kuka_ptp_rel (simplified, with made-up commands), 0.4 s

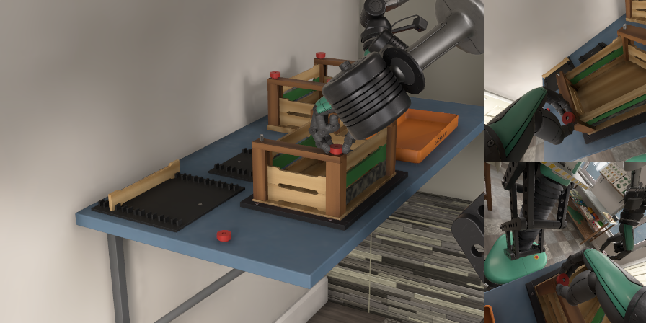R joints 93 50 -116 103 127 -61 -92, 352 -128 155, -1 0 -100, -59 81 0, 17, tips 16 30 124, 24 61 125, 6 63 125, -10 43 56, -22 42 51. L joints 45 55 -75 137 17 -87 84, 353 123 156, 1 -1 -100, -100 -10 -1, 18, tips 15 -29 124, 25 -63 125, 7 -62 125, -10 -43 56, -22 -41 51. Torso joints 352. Base. Camera -284 1435 667, 51 -79 -35, -84 -54 -3

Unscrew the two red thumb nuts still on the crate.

R: PTP_REL {A1 -1.01, A2 -7.41, A3 1.45, A4 -5.79, A5 -1.36, A6 -12.50, A7 -15.30}
R: GRIP(2.5)
R: SET_thumb({thumb_x 0.4, thumb_y 1.2, thumb_z -0.1})
L: PTP_REL {A1 -2.68, A2 -9.97, A3 3.08, A4 -4.60, A5 -1.53, A6 -18.41, A7 15.81}
L: GRIP(3.3)
